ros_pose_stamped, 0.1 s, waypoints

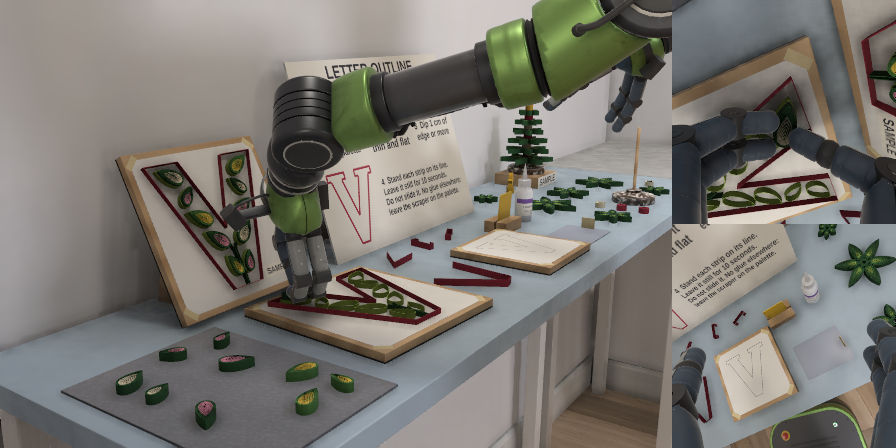R 446 -188 205, 63 5 -78, -22 -95 -24, 126, tips 0 -75 146, 12 74 147, -12 74 147. L 513 347 27, 9 -13 -99, 92 -37 13, 7, tips 0 12 129, 12 -12 131, -12 -13 131. Base. Camera -153 919 330, 70 -67 -24, -69 -72 -1
right_pose: {position: {x: 0.4460, y: -0.1883, z: 0.2051}, orientation: {x: -0.931, y: 0.144, z: -0.326, w: 0.079}}
right_gripper: {position: 0.1261}
right_thumb: {thumb_x: 0.0000, thumb_y: -0.0749, thumb_z: 0.1456}
right_index: {index_x: 0.0115, index_y: 0.0736, index_z: 0.1467}
right_middle: {middle_x: -0.0115, middle_y: 0.0736, middle_z: 0.1467}
left_pose: {position: {x: 0.5129, y: 0.3470, z: 0.0265}, orientation: {x: 0.827, y: 0.557, z: -0.001, w: 0.079}}
left_gripper: {position: 0.0072}
left_thumb: {thumb_x: 0.0000, thumb_y: 0.0120, thumb_z: 0.1289}
left_index: {index_x: 0.0115, index_y: -0.0121, index_z: 0.1310}
left_middle: {middle_x: -0.0115, middle_y: -0.0125, middle_z: 0.1313}
base: {forward: 0.0000, left: 0.0000, turn_left: 0.000}

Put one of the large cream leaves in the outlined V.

right_pose: {position: {x: 0.4455, y: -0.1883, z: 0.2052}, orientation: {x: -0.932, y: 0.143, z: -0.322, w: 0.081}}
left_pose: {position: {x: 0.5127, y: 0.3465, z: 0.0229}, orientation: {x: 0.829, y: 0.556, z: 0.027, w: 0.063}}
left_gripper: {position: 0.0000}
left_thumb: {thumb_x: 0.0000, thumb_y: 0.0085, thumb_z: 0.1268}
left_index: {index_x: 0.0115, index_y: -0.0095, index_z: 0.1298}
left_middle: {middle_x: -0.0115, middle_y: -0.0097, middle_z: 0.1298}
base: {forward: 0.0003, left: -0.0005, turn_left: 0.000}
